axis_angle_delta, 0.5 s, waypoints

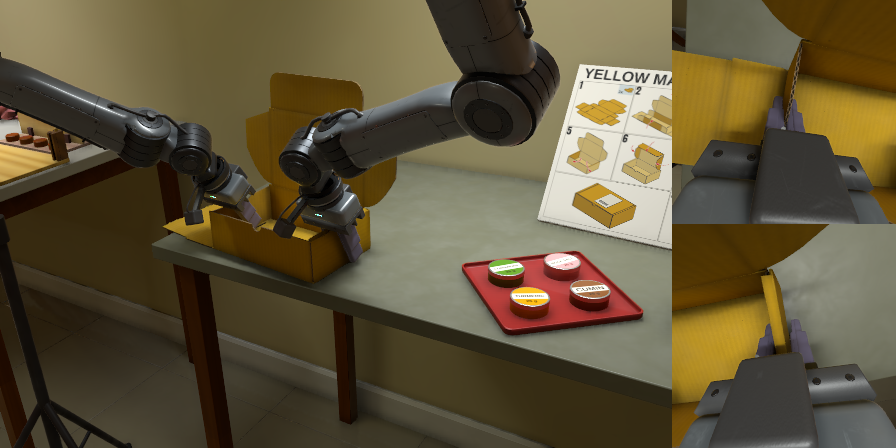R 353 -37 21, 39 -8 -92, -18 -98 1, 20. L 396 194 22, 55 -10 -83, -17 -99 1, 6. Base. Camera -557 -537 532, 79 45 -41, 48 -88 -5

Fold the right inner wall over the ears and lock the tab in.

right position: 0.0 -0.1 0.1; rotation: 0.01 -0.99 0.15 0.5; gripper: 0.8
left position: -0.1 0.0 -0.4; rotation: -0.68 -0.28 -0.68 0.2; gripper: 0.0
base: 0.0 0.0 0.0
